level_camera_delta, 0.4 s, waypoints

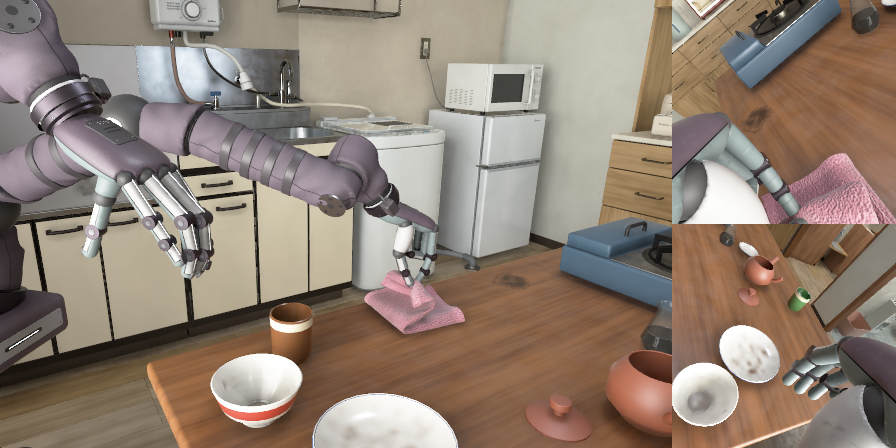R -205 199 508, 0 100 0, 97 0 -23, 114, tips 15 -24 137, 21 109 141, 4 109 141, -13 110 136, -28 111 118. L 149 371 842, 7 100 -1, -92 6 -40, 0, tips 15 -31 140, 15 -48 141, 7 -37 66, -9 -37 58, -23 -35 52. Camera 442, 0 30 95, 100 -1 0

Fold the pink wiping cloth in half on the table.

R500500500500500500500 L524533512501500499500t503467487i506530482m500500500r500501500l500501500
